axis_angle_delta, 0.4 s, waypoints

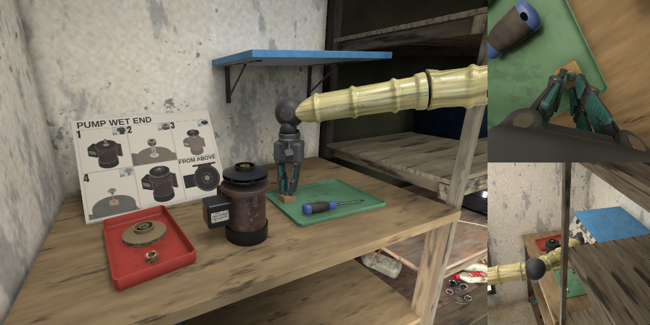R 944 -225 44, 0 0 -100, 88 48 0, 17. Camera 392 316 365, 79 -54 -30, -57 -82 -3

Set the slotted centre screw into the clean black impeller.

position: 0.0 0.0 -0.2; gripper: 0.0
